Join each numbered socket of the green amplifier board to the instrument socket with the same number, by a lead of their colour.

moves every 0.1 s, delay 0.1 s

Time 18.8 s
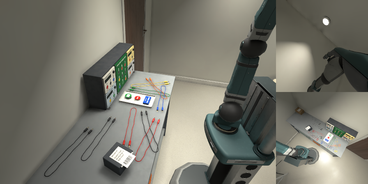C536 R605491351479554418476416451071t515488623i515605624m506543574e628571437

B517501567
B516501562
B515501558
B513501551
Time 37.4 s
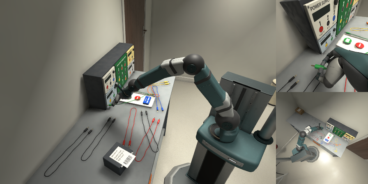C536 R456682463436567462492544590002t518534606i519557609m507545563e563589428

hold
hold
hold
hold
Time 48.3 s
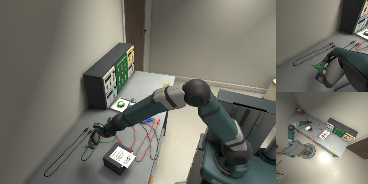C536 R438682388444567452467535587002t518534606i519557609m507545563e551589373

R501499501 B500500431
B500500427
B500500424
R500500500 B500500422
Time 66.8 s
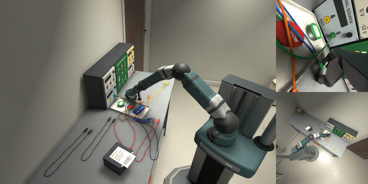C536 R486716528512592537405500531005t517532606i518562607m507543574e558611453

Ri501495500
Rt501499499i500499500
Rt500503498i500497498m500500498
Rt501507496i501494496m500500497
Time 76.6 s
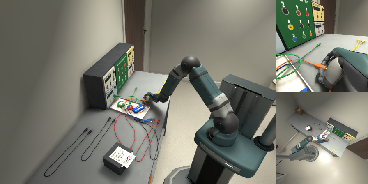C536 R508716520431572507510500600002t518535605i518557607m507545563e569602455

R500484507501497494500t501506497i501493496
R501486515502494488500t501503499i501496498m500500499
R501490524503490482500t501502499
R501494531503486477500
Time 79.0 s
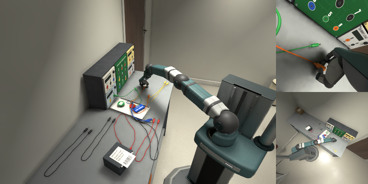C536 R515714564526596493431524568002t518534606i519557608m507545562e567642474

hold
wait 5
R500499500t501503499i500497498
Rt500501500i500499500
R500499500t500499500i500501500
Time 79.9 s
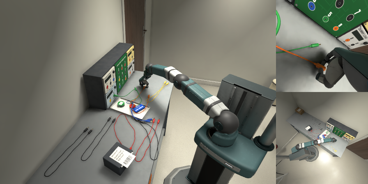C536 R515713563526596493431524568002t518534606i518557608m507545562e567642474

R500498500t500496501i500503500
R501495500t500494501i500506499m500500501
R501490500t500492500i499509499m500499505
R500484499500499500500t500497499i499506500m500498507
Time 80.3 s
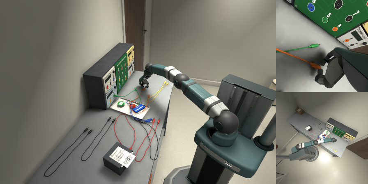C536 R515712564526596493431524568009t518529607i518561607m507545563e567641474

R500479497501498500500t500500499m500498507
R501481494503496500500m500499507
R502486491506494500500
R503491487508492500500m499500504
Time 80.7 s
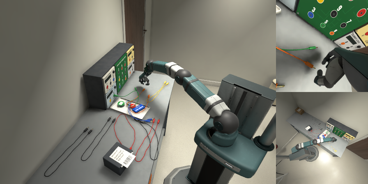C536 R515704562527596498428521566012t518528606i518566608m507543572e568632472

R503494484509490500500
R504495481511488500500
R505495479513486499500
R505495476515485498500
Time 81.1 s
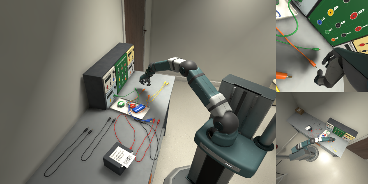C536 R517701556526595517418512556011t518528606i518566608m506543574e571614465

R506495474517485498500
R507495473518484498500
R507496472519484497500
R506497472519485496500
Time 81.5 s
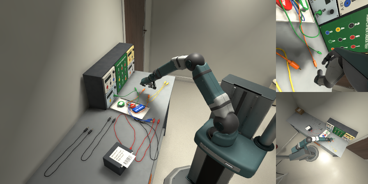C536 R519698545521585548407502537011t518528606i518566608m506543574e574599455

R506498473519486496500
R506503477518489497500
R505509482514491497500
R502515490508495498500
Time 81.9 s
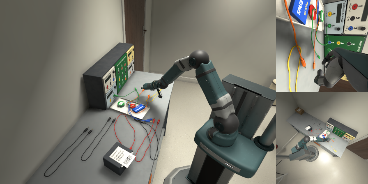C536 R521698535513568573402500518011t518528606i518566608m506543574e576592449

R501517497
R501511500
R500504500
hold
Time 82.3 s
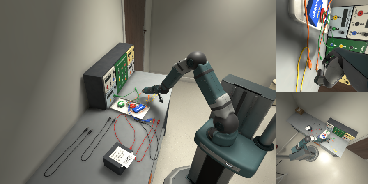C536 R522703534512564576401500515011t518528606i518566608m506543574e574594450

R500500500
R500501501
R500506502
R500512502
R501515503
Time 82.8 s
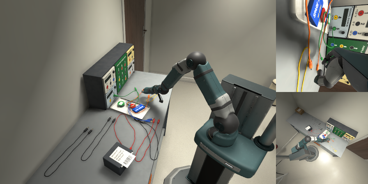C536 R522705534512564576401500516011t518528606i518566608m506543574e574596451

R501516502
R500514501500500500500
R500512500
R500511500
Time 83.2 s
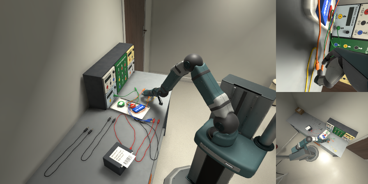C536 R522711535512564576401500516011t518528606i518566608m506543574e572600455

R500510500
R500505500
R500503500
Rt501504501i500495500
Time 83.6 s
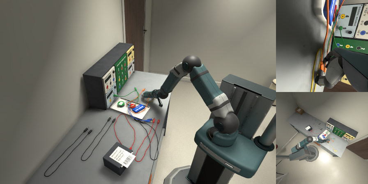C536 R522714535512564576401500516011t516528606i518566608m506543574e571602456

R499503500
Ri501495500
Rt502503501i501495500
Ri501495500
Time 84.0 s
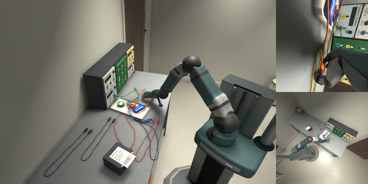C536 R522714535512564576401500516007t515531606i518562608m506543574e570602456

Rt502503500i500495500
Rt502498500i500495500
Rt502499500i500499500
Rt503504498i501496498m500501499
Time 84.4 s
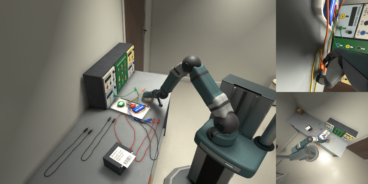C536 R522714535512564576401500516004t515531606i518558608m506543574e570602456

R501504500t503508497i502493496m501500497
Rt503511496i502491495
Ri502490495m500500497
Ri501490495m500500497
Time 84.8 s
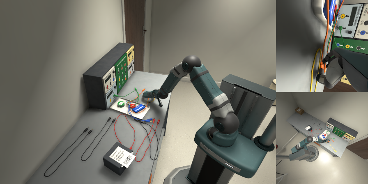C536 R522714535512564576401500516002t516533606i519557608m507543572e570602456

Rt503510496m500500497
Rm500500497
hold
Rt503510495i502489494m500500497
R500502500
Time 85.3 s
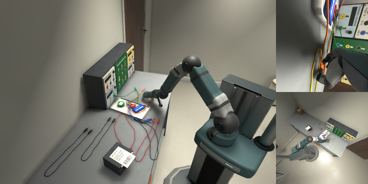C536 R522714535512564576401500516002t516534606i518558608m506543567e570602456

R501495501m500500497
R502488504500501500500
R505486514500502500500t502509495i502490495m500501498
R509490524500504500500t501506497i501493497
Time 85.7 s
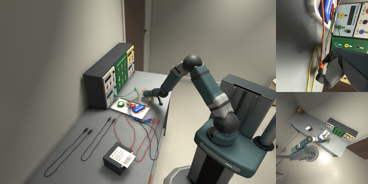C536 R523711536513564576401500517002t517533607i518557608m506543564e571601455

R512496530500505500500t501505497i501495497m500501499
R513498532500505500500m500501499
R513498533500505500500
R512499532501505500500
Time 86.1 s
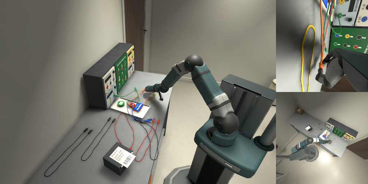C536 R528709549518564574403500524003t518533607i518557608m506545563e574602459

R511502529501504500500
R509506523500503500500i501494498
R506511515500502500500
R502514505
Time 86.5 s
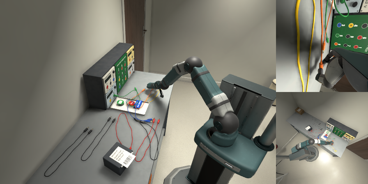C536 R532711561522564573404500529003t518533607i518557608m506545563e576608464

R500509500
R500503500
hold
hold
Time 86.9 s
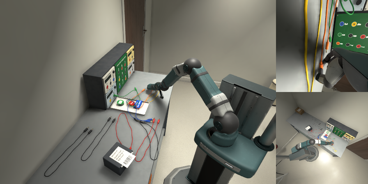C536 R533714562523564573404500529003t518533607i518557609m506545563e576611466

Rt500504498i501495497
R500500500t500501499i500498499
Rt500499500i500501500
R500498500t500496500i500503500
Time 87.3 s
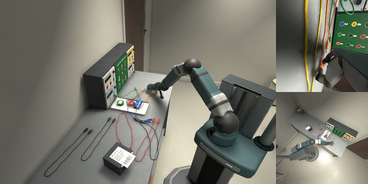C536 R533714562523564573404500529003t517533607i518558608m506545563e576611466

R500494500t500494500i499505500
R500489499t500492501i499509499m500499505
R498481497t500498500i499506499m500499506
R495477494498500501500m500500506
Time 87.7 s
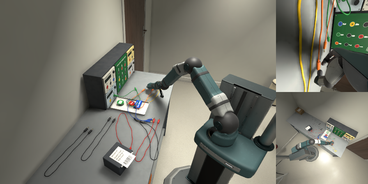C536 R533711561523564573404500529013t517526607i518564608m506544565e576609465

R486482483496500503500m500500506
R476490471493499504500m500500505
R468495463491499505500m500499504
R464497458489499506500m500500503
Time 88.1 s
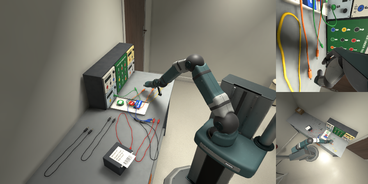C536 R525704552518571568404498528012t517528607i517566608m506544572e576602459

R463498456489499505500
R463498456489499505500
R463499456489499504500
R462498456489499504500
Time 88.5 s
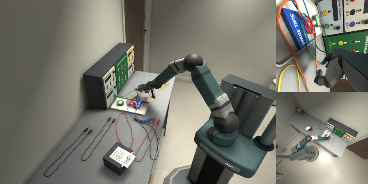C536 R509704533511582556404494527012t518528607i517566608m506544574e571597451

R461498456489499503500
R462499456489499503500
R462499456489499502500
R462498456489499502500i500499500
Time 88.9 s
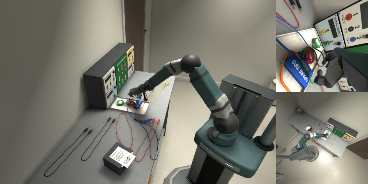C536 R492703514506591542404494527012t518528607i517566608m506544574e565596444

R461498455489500501500
R461499455489500501500
R464500458490500500500
R469501464491500500500
